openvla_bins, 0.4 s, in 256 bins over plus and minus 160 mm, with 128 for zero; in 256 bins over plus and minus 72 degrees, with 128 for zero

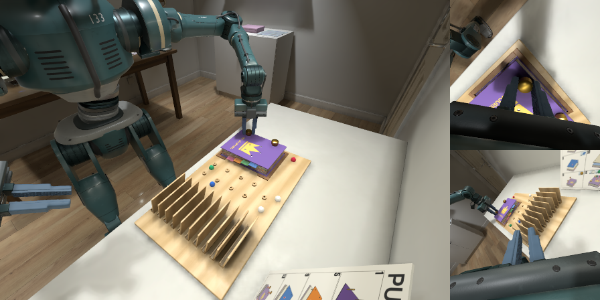R -278 81 364, 83 6 55, 22 87 -43, 12. L 90 -73 806, 1 78 63, 100 1 -3, 24. Base. Camera 522, -2 -77 -63

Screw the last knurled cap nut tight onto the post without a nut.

128 128 128 128 128 128 29 128 128 128 128 161 154 0 128 128 128
